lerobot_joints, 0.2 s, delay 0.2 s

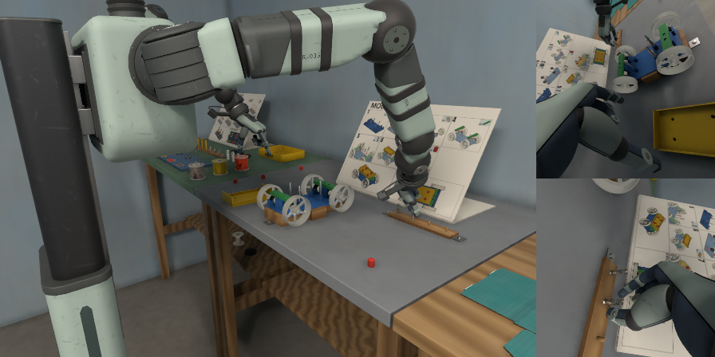R joints 104 26 16 81 -17 3 -91, 617 -219 33, 38 -16 -91, 50 86 6, 10, tips 12 24 105, 12 56 106, 5 37 62, -9 33 55. L joints 141 47 12 125 8 -5 -84, 420 203 141, 0 2 -100, -54 84 2, 61, tips 12 10 103, 13 -89 104, 6 -37 63, -8 -34 56. Torso joints 758. Base. Camera -120 -728 374, 51 81 -28, 84 -54 -4
{"right_j1.pos": 103.7, "right_j2.pos": 26.2, "right_j3.pos": 16.0, "right_j4.pos": 80.7, "right_j5.pos": -17.1, "right_j6.pos": 3.1, "right_j7.pos": -91.2, "right_grip.pos": 12, "right_thumb_x.pos": 12.0, "right_thumb_y.pos": 23.5, "right_thumb_z.pos": 104.6, "right_index_x.pos": 12.5, "right_index_y.pos": 55.6, "right_index_z.pos": 105.5, "right_middle_x.pos": 5.4, "right_middle_y.pos": 36.7, "right_middle_z.pos": 62.5, "right_ring_x.pos": -8.5, "right_ring_y.pos": 33.2, "right_ring_z.pos": 55.3, "left_j1.pos": 141.0, "left_j2.pos": 46.6, "left_j3.pos": 12.0, "left_j4.pos": 125.4, "left_j5.pos": 7.6, "left_j6.pos": -5.2, "left_j7.pos": -83.8, "left_grip.pos": 75, "left_thumb_x.pos": 12.3, "left_thumb_y.pos": 10.5, "left_thumb_z.pos": 102.9, "left_index_x.pos": 12.6, "left_index_y.pos": -88.7, "left_index_z.pos": 103.5, "left_middle_x.pos": 5.6, "left_middle_y.pos": -36.6, "left_middle_z.pos": 62.6, "left_ring_x.pos": -8.4, "left_ring_y.pos": -33.8, "left_ring_z.pos": 55.5, "t1.pos": 757.5, "forward.pos": 0.0, "left.pos": 0.0, "turn_left.pos": 0.0}

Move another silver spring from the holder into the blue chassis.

{"right_j1.pos": 103.7, "right_j2.pos": 26.2, "right_j3.pos": 16.0, "right_j4.pos": 80.6, "right_j5.pos": -17.1, "right_j6.pos": 3.0, "right_j7.pos": -91.2, "right_grip.pos": 0, "right_thumb_x.pos": 12.6, "right_thumb_y.pos": 31.9, "right_thumb_z.pos": 104.6, "right_index_x.pos": 13.2, "right_index_y.pos": 46.1, "right_index_z.pos": 105.7, "right_middle_x.pos": 5.4, "right_middle_y.pos": 36.7, "right_middle_z.pos": 62.6, "right_ring_x.pos": -8.6, "right_ring_y.pos": 33.2, "right_ring_z.pos": 55.4, "left_j1.pos": 141.0, "left_j2.pos": 46.6, "left_j3.pos": 12.0, "left_j4.pos": 125.4, "left_j5.pos": 7.6, "left_j6.pos": -5.2, "left_j7.pos": -83.8, "left_grip.pos": 75, "left_thumb_x.pos": 12.4, "left_thumb_y.pos": 9.9, "left_thumb_z.pos": 103.0, "left_index_x.pos": 12.6, "left_index_y.pos": -88.2, "left_index_z.pos": 103.7, "left_middle_x.pos": 5.5, "left_middle_y.pos": -36.6, "left_middle_z.pos": 62.3, "left_ring_x.pos": -8.4, "left_ring_y.pos": -33.8, "left_ring_z.pos": 55.6, "t1.pos": 757.5, "forward.pos": 0.0, "left.pos": 0.1, "turn_left.pos": 0.0}
